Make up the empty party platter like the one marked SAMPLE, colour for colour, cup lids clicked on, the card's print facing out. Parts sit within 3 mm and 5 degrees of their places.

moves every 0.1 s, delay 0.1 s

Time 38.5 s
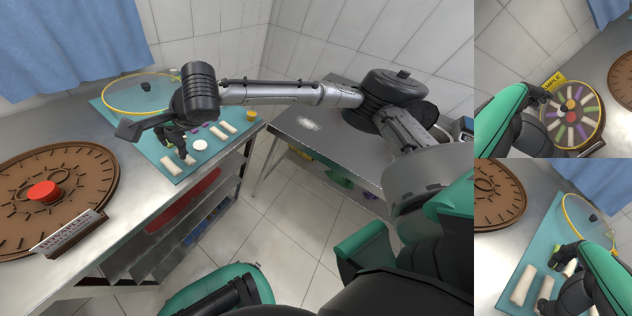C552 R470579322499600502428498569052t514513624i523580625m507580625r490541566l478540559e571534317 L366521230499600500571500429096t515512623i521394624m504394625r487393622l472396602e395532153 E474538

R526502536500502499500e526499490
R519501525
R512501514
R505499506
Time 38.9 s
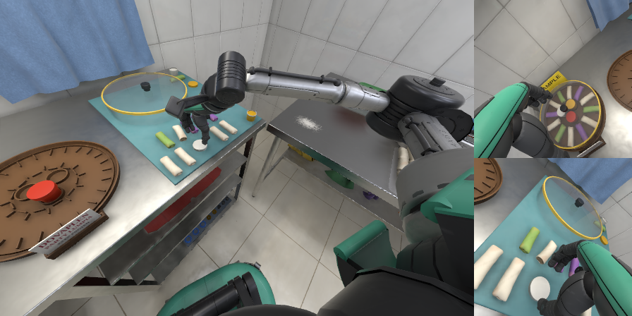C552 R480580336500600501429499571052t514513624i523580625m507580625r490541566l478540559e583534313 L366521230499600500571500429096t515512623i521394624m504394625r487393622l472396602e395532153 E474538

R501500502
hold
hold
hold
R500506499
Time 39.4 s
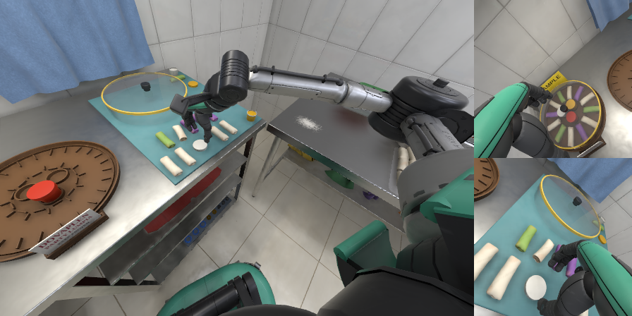C552 R481580337500600501429499571052t514513624i523580625m507580625r490541566l478540559e584534312 L366521230499600500571500429096t515512623i521394624m504394625r487393622l472396602e395532153 E474538

R500513498499500500500
R500518499
R501519500
R501516500
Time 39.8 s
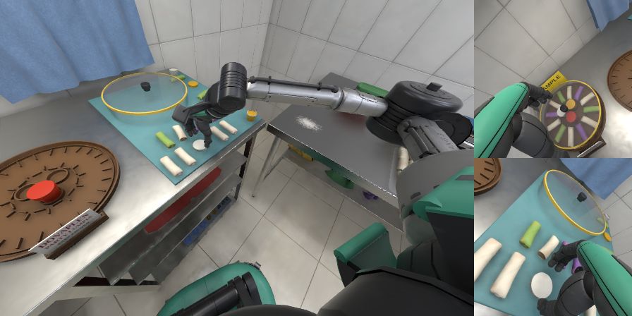C552 R481586337501600500429500571052t514513624i523580625m507580625r490541566l478540559e584536312 L366521230499600500571500429096t515512623i521394624m504394625r487393622l472396602e395532153 E474538

R500512499
R500508499
R500505500
R500502500
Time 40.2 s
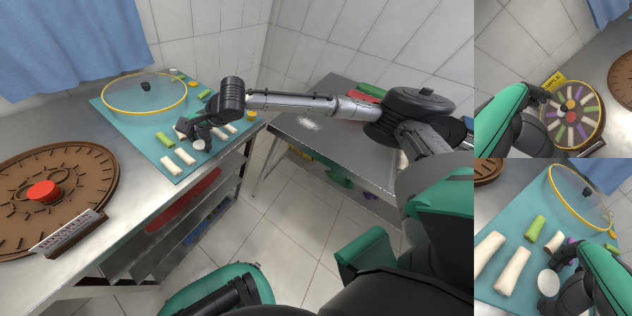C552 R481591336500600501429500571051t514513624i523580625m507580625r490541566l478540559e584538312 L366521230499600500571500429096t515512623i521394624m504394625r487393622l472396602e395532153 E474538

hold
Rt501500500
Rt501504500i500498500m500498500
Rt501506500i500495500m500496500
hold
Rt500505500i500495500m500496500
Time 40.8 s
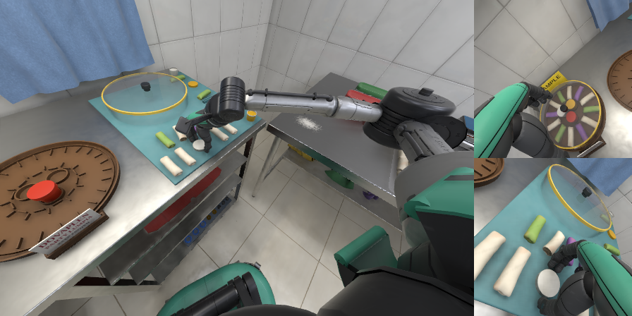C552 R481591336500600501429500571045t515516624i524577625m506576625r490541566l478540559e584538312 L366521230499600500571500429096t515512623i521394624m504394625r487393622l472396602e395532153 E474538

Rt500504500i500496500m500496500
Rt500504500i500495500m500496500
Rt500504500m500496500
Rt500499500i500495500m500501500
Ri500495500
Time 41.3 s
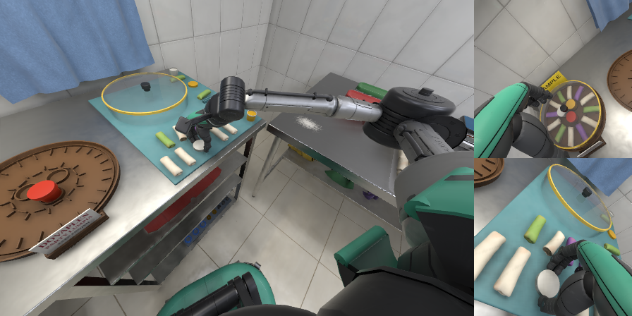C552 R481591336500600501429500571041t515517624i524573625m506573625r490541566l478540559e584538312 L366521230499600500571500429096t515512623i521394624m504394625r487393622l472396602e395532153 E474538

Rt500504500i500499500m500499500r500500499
Rt500509499i500499500m500496500r500500497l501500498
hold
Ri500497499r500500497l501500497
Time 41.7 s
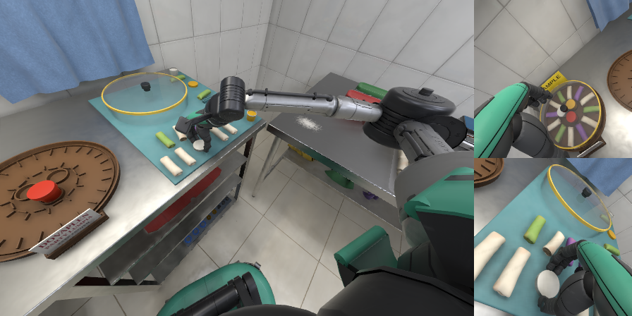C552 R481591336500600501429500571040t515518625i524572626m506573625r490541565l479540559e584538312 L366521230499600500571500429096t515512623i521394624m504394625r487393622l472396602e395532153 E474538

Rm500496499r500500497
Rr500500497l500500498
R501501500
R500491501t501507499i499497500r500501498l500501498
R499479502
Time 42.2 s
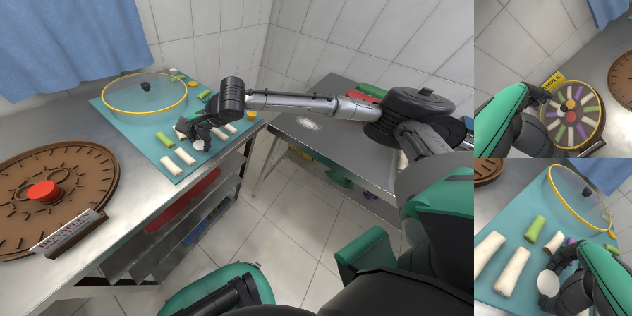C552 R481591336500600501429500571039t515519624i524572625m507572625r490540561l479540555e584538312 L366521230499600500571500429096t515512623i521394624m504394625r487393622l472396602e395532153 E474538

R495467508e496485503
R491461514499500500500
R490465515
R493476511
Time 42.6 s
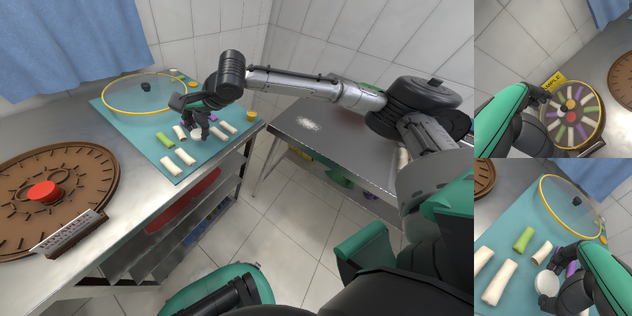C551 R478577341500600500429500571039t515519624i524573626m507572625r490541560l479541554e580533314 L366522230499600500571500429096t515512623i521394624m504394625r487393622l472396602e395532153 E474538

R497488506
R499496502
R500499500
hold
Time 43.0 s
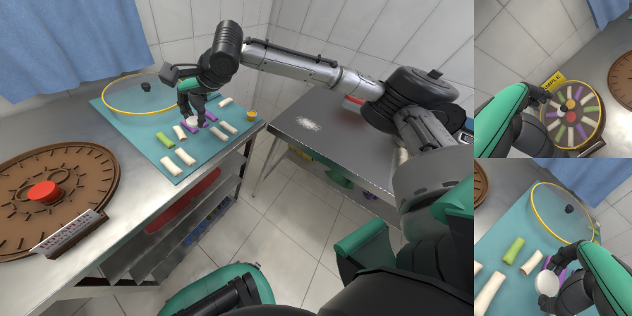C552 R477572343500600499429501571039t515519624i524573626m507572625r490541560l479541554e579532315 L366522230499600500571500429096t515512623i521394624m504394625r487393622l472396602e395532153 E474538

B500499501
B504495508
B510486522
B517475538
B523467552
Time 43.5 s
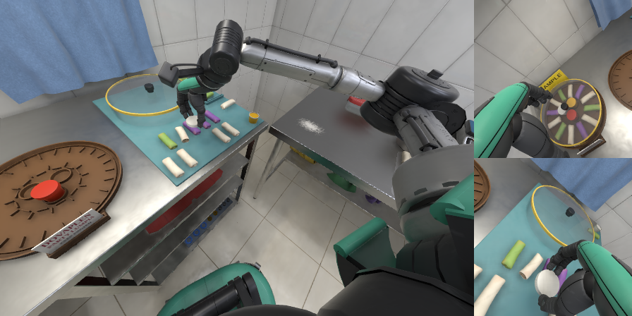C551 R477572343501600500429500571039t515519624i524573626m507572625r490541560l479541554e580532316 L366522230500600500571500429096t515512623i521394624m504394625r487393622l472396602e395532154 E474538

L503498503500500500500 B528461562
B531458568
B532457570
B531458568
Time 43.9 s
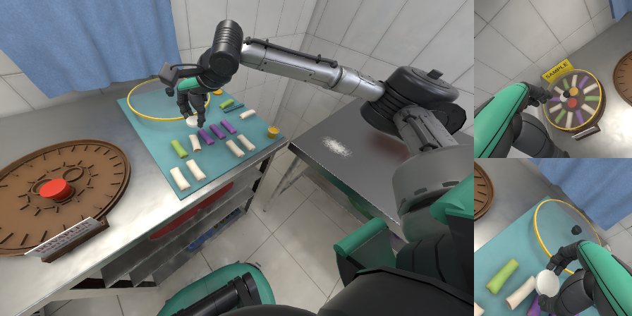C551 R477572343500600500429500571039t515519624i524573626m507572625r490541560l479541554e579532315 L366521230500600500571500429096t515512623i521394624m504394625r487393622l472396602e395532153 E474538

B528461562
L500500500 B523468551
B516476537
B509486522
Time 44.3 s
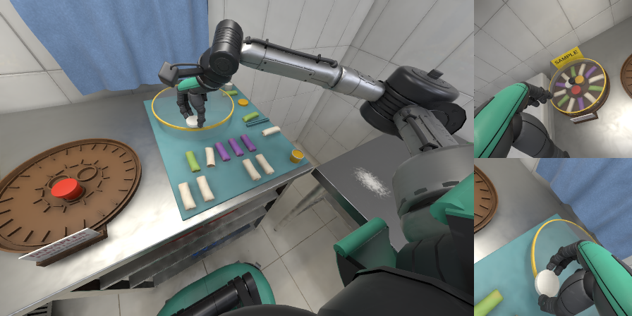C552 R477572343500600499429501571039t515519624i524573626m507572625r490541560l479541554e578531314 L366521230500600500571500429096t515512623i521394624m504394625r487393622l472396602e394532153 E474538

B506495508
B509499501
B517499499
B525498499
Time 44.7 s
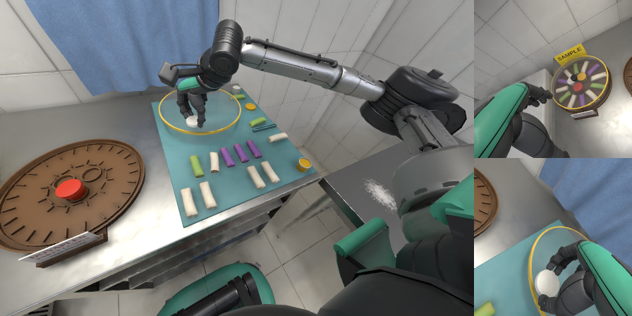C551 R477572343500600500429500571039t515519624i524573626m507572625r490541560l479541554e579532316 L366522230500600500571501429096t515512623i521394624m504394625r487393622l472396602e395532154 E474538

B529498499
B528498500
B523498500
B514499500
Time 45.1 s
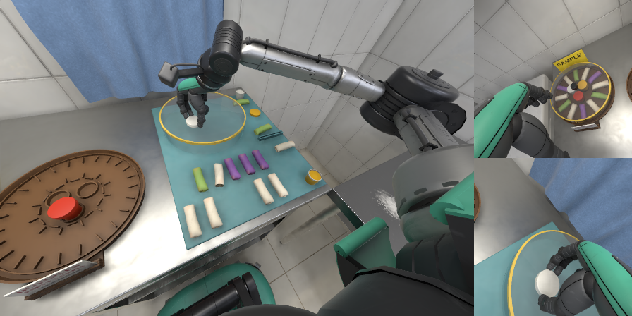C552 R477573343500600499429501571039t515519624i524573626m507572625r490541560l479541554e579531314 L366522230500600500571500429096t515512623i521394624m504394625r487393622l472396602e395532152 E474539

hold
Rt499506499r499501499
hold
hold
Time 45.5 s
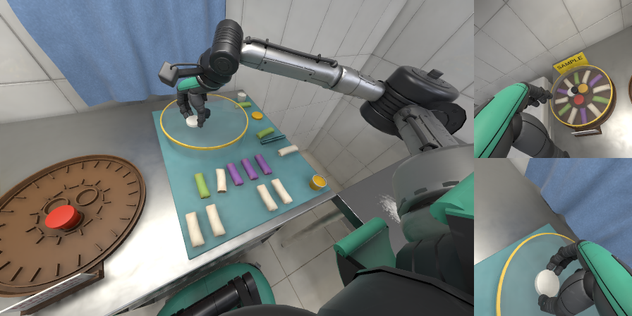C552 R477572343500600500429501571039t515519624i524572626m507572625r490541559l479541554e579532315 L366522230500600500571500429096t515512623i521394624m504394625r487393622l472396602e395532153 E474538

hold
R504497508500501500500
R510493515500502500500
R516491525500503500500
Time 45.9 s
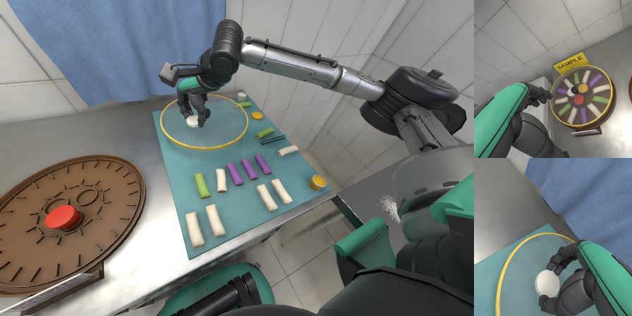C552 R477572344501600500430501571039t514518624i524572626m507572625r490542559l479541554e579531314 L366522230500600500571500429096t515512623i521394624m504394625r487393622l472396602e395532153 E474538

R521491535500505500500
R526493543500507500500t501507499
R530494549501509500500
R531498551501511500500e504497498
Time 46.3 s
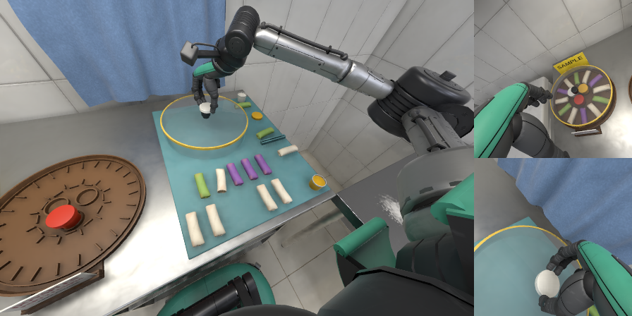C552 R486568358501600499435501576039t514518624i524572626m507572625r490542559l479541554e583531313 L366522230500600500571500429096t515512623i521394624m504394625r487393622l472396602e395532153 E474538

R532502551501512500500
R532505551501512500500
R531509552501511500500
R530510552501511500500
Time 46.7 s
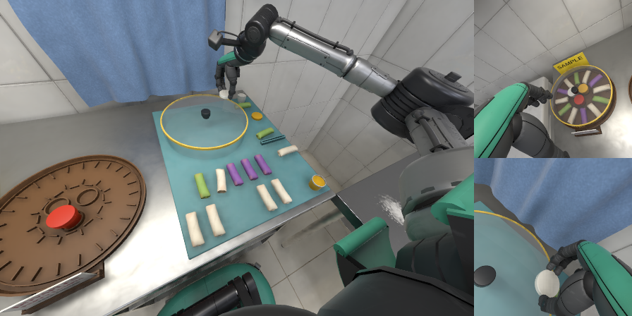C551 R500569380500600500449501586039t515519624i524572626m507572625r490542559l479541554e583531313 L366522230500600500571500429096t515512623i521394624m504394625r487393622l472396602e395532153 E474538

R529511550501510500500
R527510544501508500500e486500506
R523509537501506500500
R517506528501504500500
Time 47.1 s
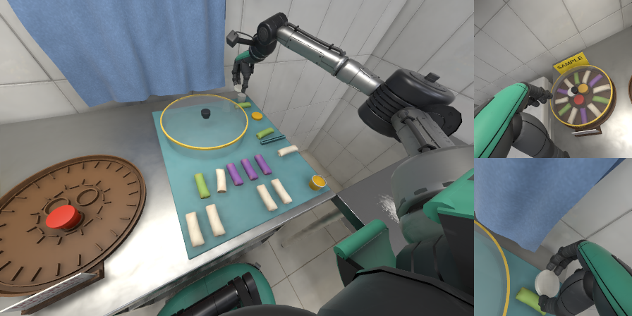C551 R513574401500600499461501592039t515519624i524572626m507572625r490542559l479541554e578532315 L366522230500600500571500429096t515512623i521394624m504394625r487393622l472396602e395532153 E474538

R511506519501503499500
R505503509
hold
hold
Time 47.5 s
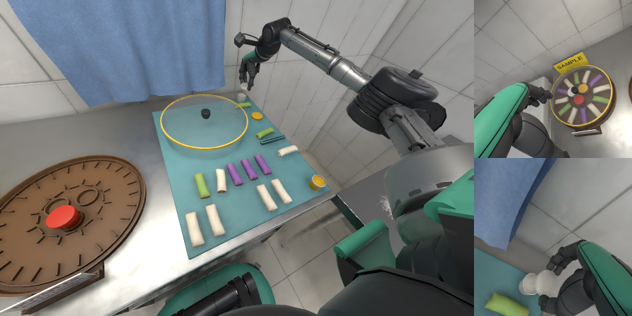C551 R518576410501600500465501594039t515519624i524572626m507572625r490542559l479541554e574533317 L366522230500600500571500429096t515512623i521394624m504394625r487393622l472396602e395532153 E474538

hold
R496505499
R492511497
R492515496
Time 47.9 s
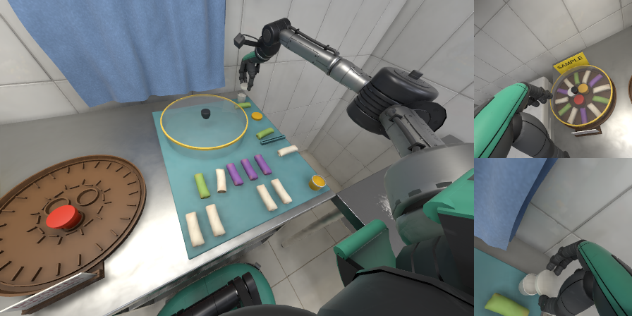C551 R518577410501600500465500594039t515519624i524572626m507572625r490542559l479541554e574533317 L366522230500600500571500429096t515512623i521394624m504394625r487393622l472396602e395532153 E474538

R495516497
R497513498
R498509499
R500506500
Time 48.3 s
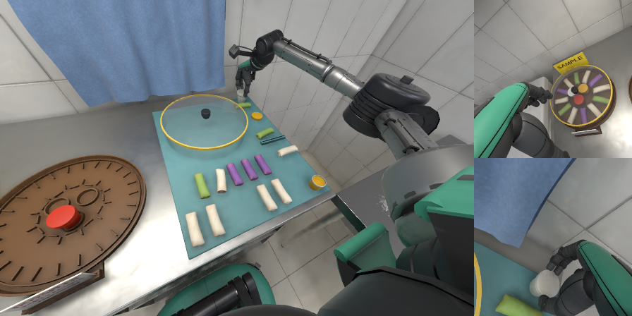C551 R515584409501600500465500594039t515519624i524572626m507572625r490542559l479541554e573536317 L366522230500600500571500429096t515512623i521394624m504394625r487393622l472396602e395532153 E474538

R500505500
hold
hold
R500501500500500501500
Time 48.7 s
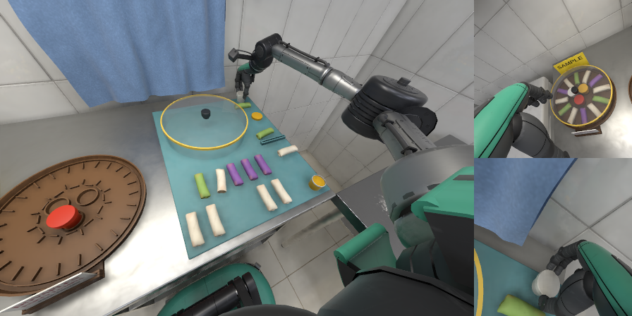C551 R515585409501600500465500594039t515518624i524572626m507572625r490542559l479541554e573537317 L366522230500600500571500429096t515512623i521394624m504394625r487393622l472396602e395532153 E474538

hold
hold
Rt501505499m500497499
Rt500502500i500499500m500499500
Rt500499500i500501500m500501500
